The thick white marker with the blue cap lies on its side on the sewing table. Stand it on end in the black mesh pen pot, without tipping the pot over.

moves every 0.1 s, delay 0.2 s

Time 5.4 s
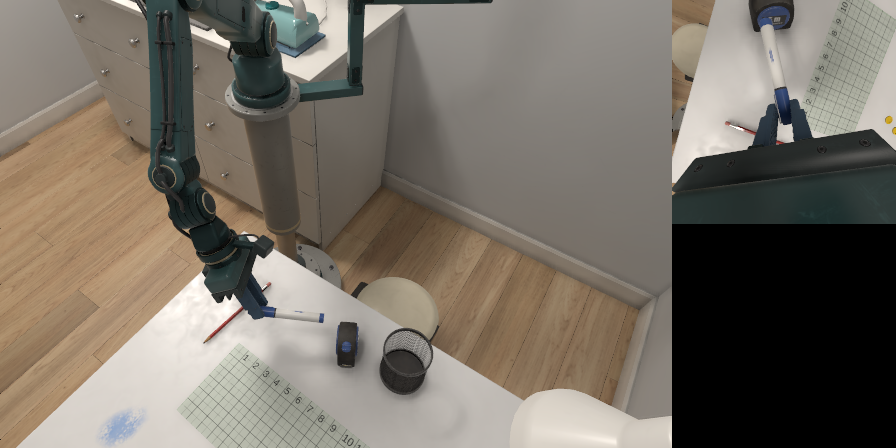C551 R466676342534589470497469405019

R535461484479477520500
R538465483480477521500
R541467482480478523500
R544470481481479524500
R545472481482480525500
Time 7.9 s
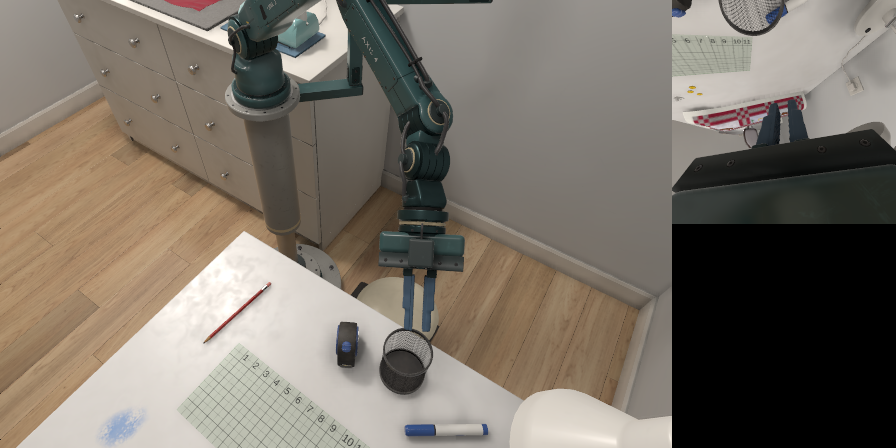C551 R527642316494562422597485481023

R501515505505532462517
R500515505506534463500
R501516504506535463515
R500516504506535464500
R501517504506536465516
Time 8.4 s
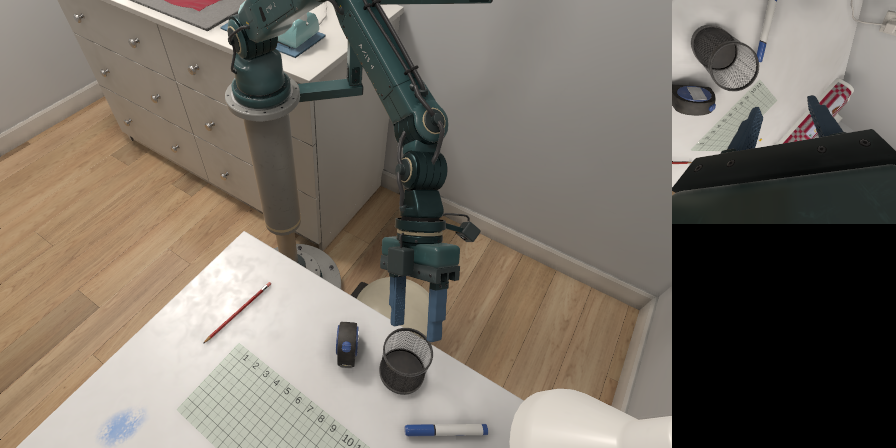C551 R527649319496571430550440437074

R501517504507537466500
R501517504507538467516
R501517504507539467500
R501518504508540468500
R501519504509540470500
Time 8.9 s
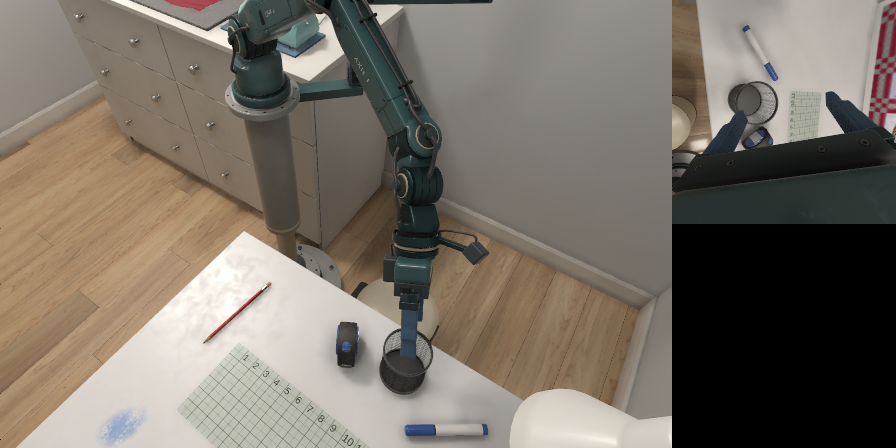C551 R528658321499579439466442426110

R501518503508540471500
R501517502508539473500
R500517502508537476500
R501513502506529482500
R501510502505521488500
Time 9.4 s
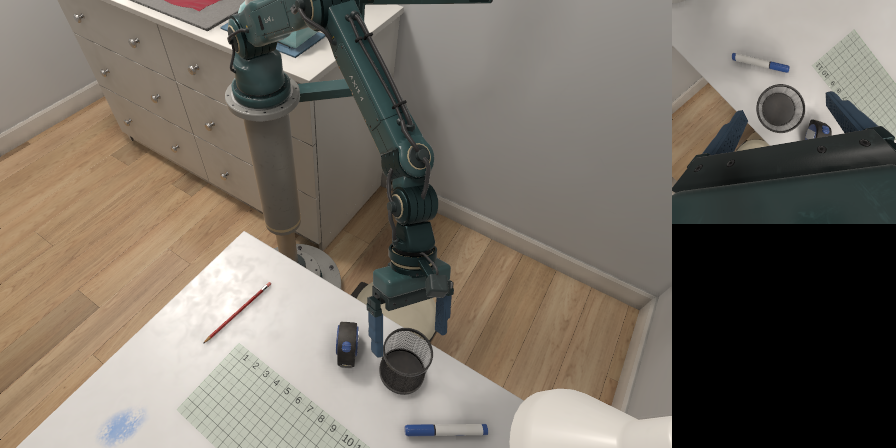C551 R528667322503586449407484467110

R501504501502512493500
R500501500
hold
hold
R500511496500499500500
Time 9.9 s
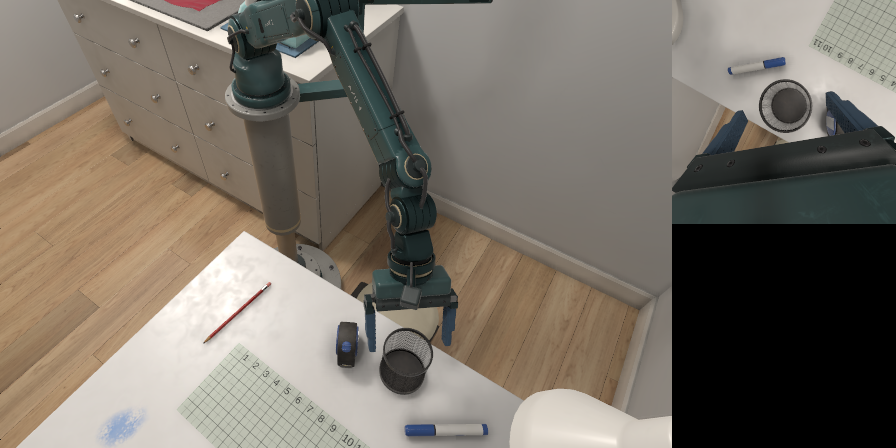C551 R528670323504588453400500492110

R501521493
R500528491
R501525492
R500519494
R500512496
R500506498
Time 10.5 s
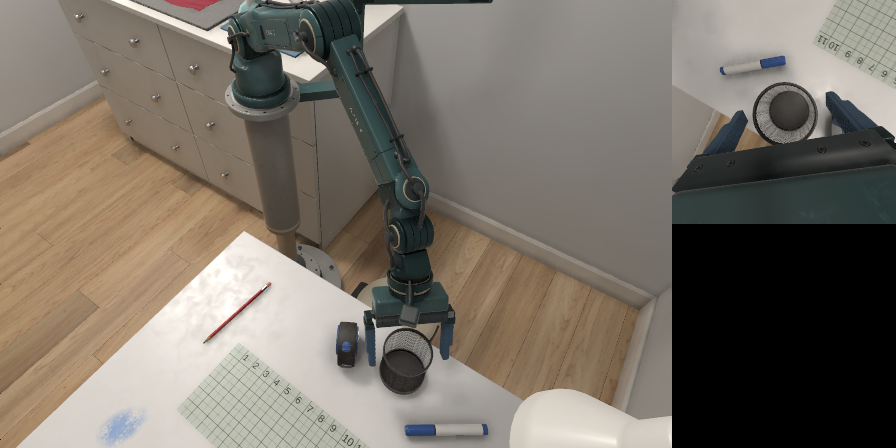C551 R529679320504588453400500491110

R500502499
hold
R500500500500500500497
hold
hold
R500500500500500500497
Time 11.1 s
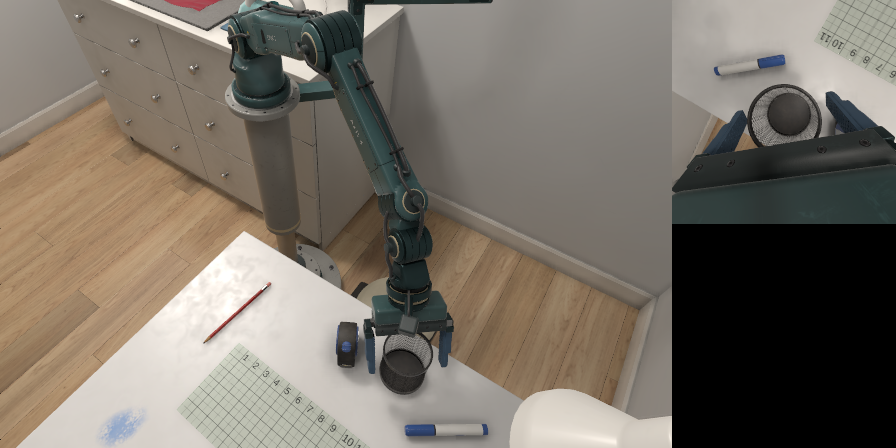C551 R529683319504588453400500491110

hold
R500500500500500500497
hold
R500500500500500500497
hold
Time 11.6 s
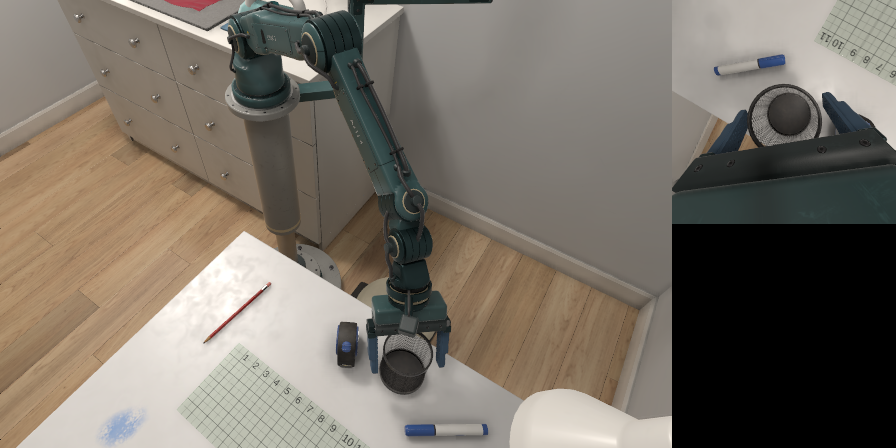C551 R529683319504588453400500491101

R500499500500500500497
hold
R500500500500500500497
hold
R500500500500500500497
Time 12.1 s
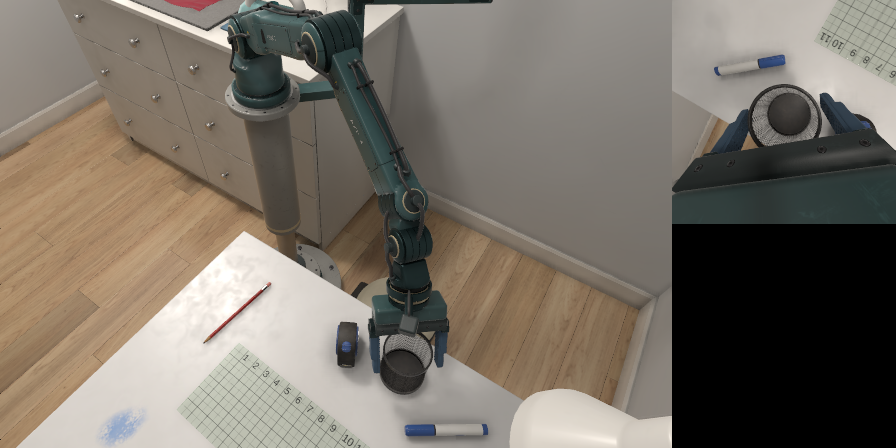C551 R529682319504588453400500491095

hold
R500500500500500500497
hold
R500500500500500500497
hold
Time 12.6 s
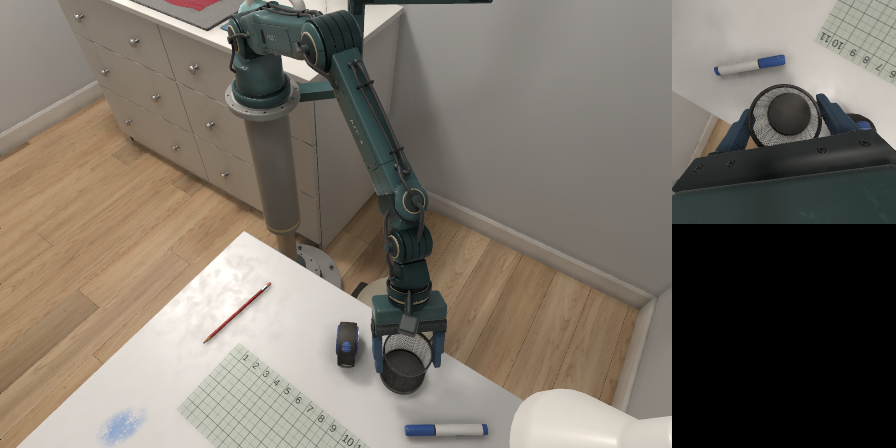C551 R529682319504588453400500491086

R500500500500500500497
hold
R500500500500500500497
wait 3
R499500504
R498499509
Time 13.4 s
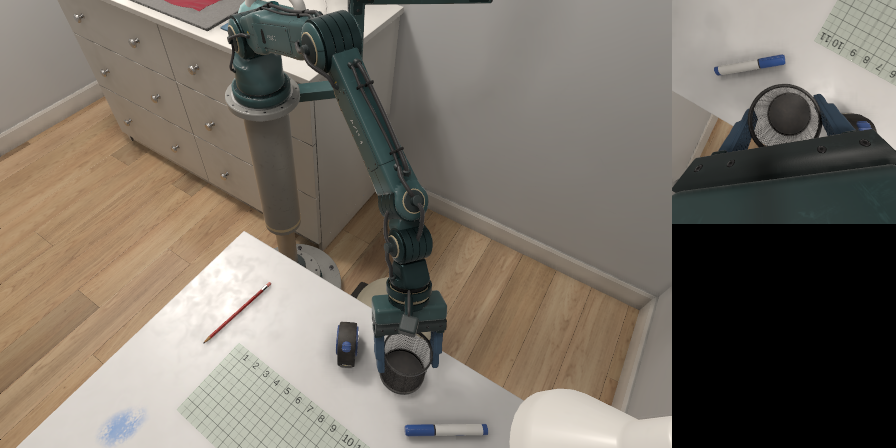C551 R529682319504588453400500491080

R497499514
R497499516
R497500516
R497500514
R498501509
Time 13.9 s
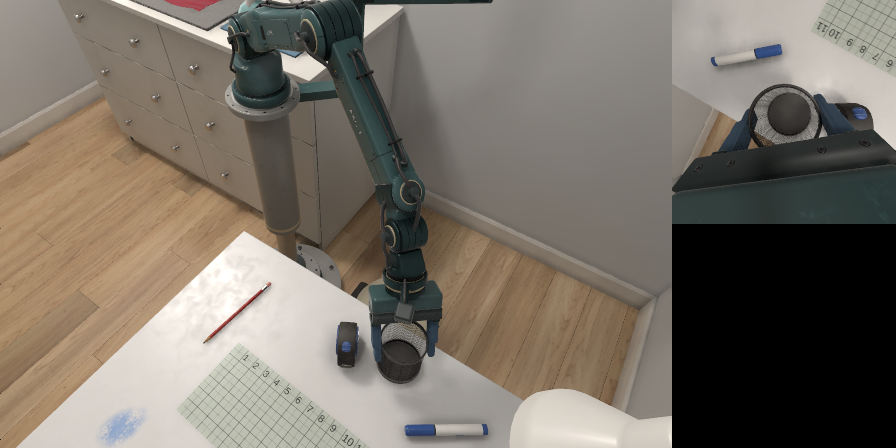C551 R528682324504588453400500491080

R499500505500500500522
hold
R500500501
hold
hold
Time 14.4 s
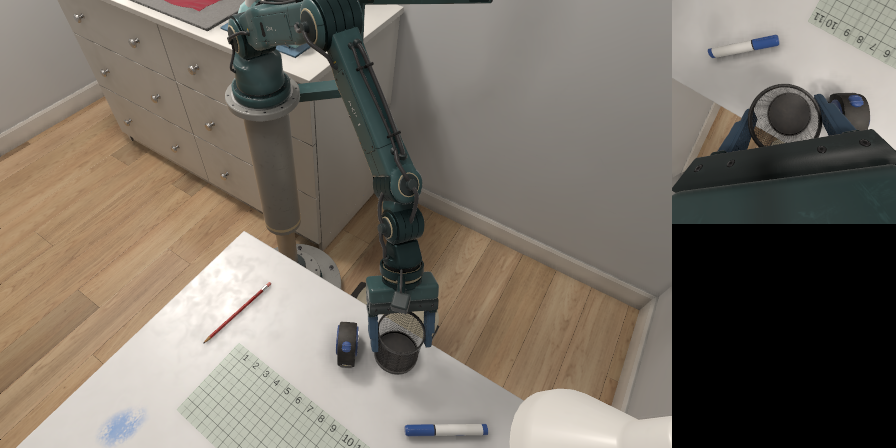C551 R527682328504588453400500491092

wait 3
R500490500
R500479499
R500466495500502498500
R499461492501505495500
R499462488502513486500
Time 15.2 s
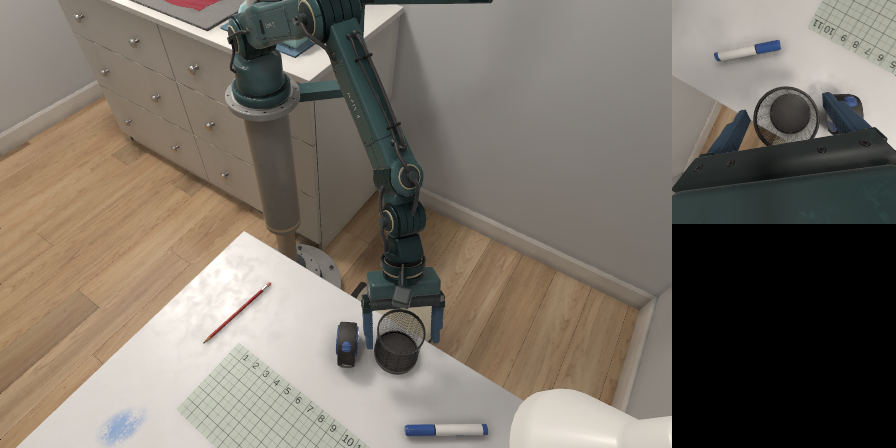C551 R527677328504588453400500491102

R500471486502520479485
R500480485503524474500
R502485485505524473470
R501490485507524473500
R501493484508524474460
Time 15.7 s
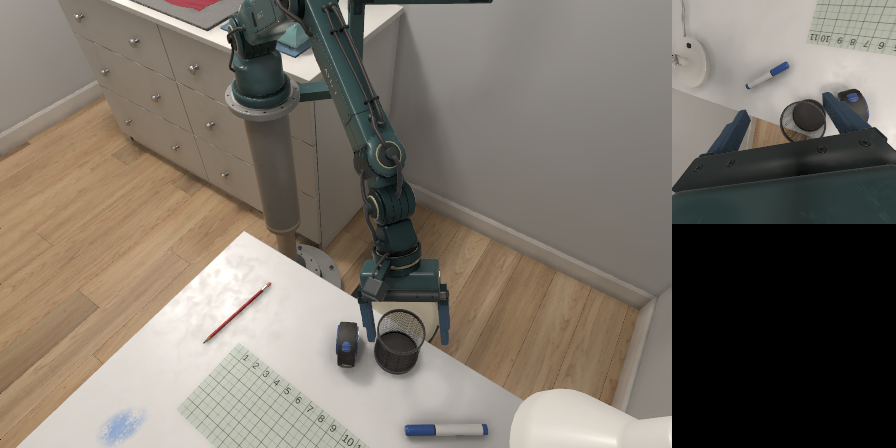C551 R527662321517586453407530520102

R500498483509524474460
R501500482510523474460
R501503483511523474478
R501505483512522474500
R501508483514522474500
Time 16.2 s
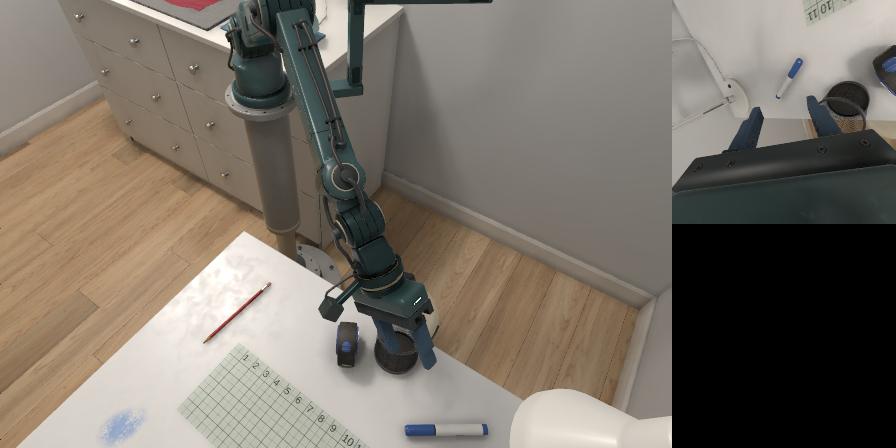C551 R527660313537581454444558558062

R501511484515521474500
R502514485516520474500
R502516485517520475500
R503519486519519475500
R503520487520518475500
